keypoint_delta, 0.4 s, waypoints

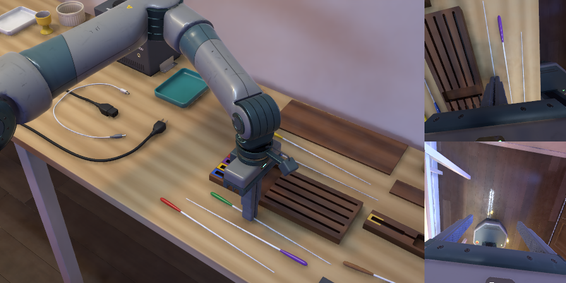R -90 617 138, 0 100 0, -60 0 -80, 128. L 72 844 708, 0 100 -1, -62 -1 -78, 2. Camera 859, -1 67 74, 100 1 0

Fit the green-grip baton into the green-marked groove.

R500500500499500500499500500 L507463512503501506497501499
